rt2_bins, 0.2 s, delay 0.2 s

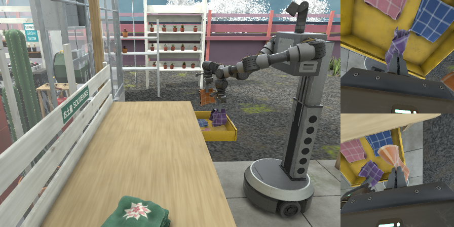R 641 -172 944, 0 0 -100, 1 -100 0, 3. L 567 -8 838, 0 0 -100, 25 -97 0, 3. Base. Camera 1022 1750 1486, -4 -93 -36, -100 4 0

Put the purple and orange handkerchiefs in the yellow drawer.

0 128 128 128 128 128 128 242 128 140 117 124 129 128 246 128 128 128
